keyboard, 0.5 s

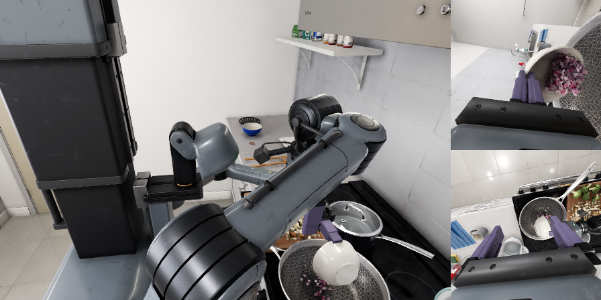R 152 365 424, 0 100 0, -12 0 99, 94. L 311 582 544, 19 7 -98, -2 100 7, 6. Base. Camera 803, -1 46 89, 100 1 0

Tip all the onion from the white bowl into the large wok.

L> a4 f1 w20 k14 l3 x6
